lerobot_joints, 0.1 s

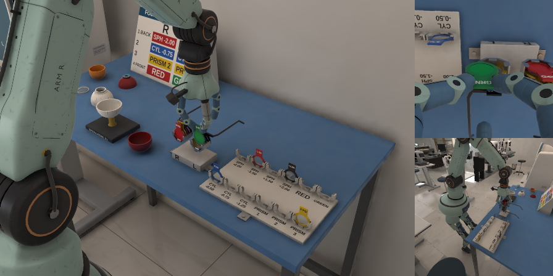R joints 4 14 109 1 47 -56, 438 -30 135, 2 0 -100, 62 79 1, 43, tips 0 -18 146, 14 9 147, -47 27 147. Torso joints 270. Base. Camera -292 -488 688, 70 42 -57, 50 -86 -2
{"j1.pos": 3.9, "j2.pos": 14.3, "j3.pos": 109.3, "j4.pos": 0.8, "j5.pos": 47.1, "j6.pos": -56.4, "grip.pos": 31, "thumb_x.pos": 0.0, "thumb_y.pos": -18.3, "thumb_z.pos": 145.7, "index_x.pos": 14.1, "index_y.pos": 8.8, "index_z.pos": 146.8, "middle_x.pos": -46.8, "middle_y.pos": 27.5, "middle_z.pos": 146.7, "t1.pos": 269.9, "forward.pos": 0.0, "left.pos": 0.0, "turn_left.pos": 0.0}

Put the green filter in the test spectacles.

{"j1.pos": 2.5, "j2.pos": 15.7, "j3.pos": 108.2, "j4.pos": 0.9, "j5.pos": 46.8, "j6.pos": -55.1, "grip.pos": 20, "thumb_x.pos": 0.0, "thumb_y.pos": -13.2, "thumb_z.pos": 143.5, "index_x.pos": 8.9, "index_y.pos": 2.0, "index_z.pos": 143.4, "middle_x.pos": -46.5, "middle_y.pos": 27.4, "middle_z.pos": 146.7, "t1.pos": 269.9, "forward.pos": -0.1, "left.pos": 0.0, "turn_left.pos": 0.0}
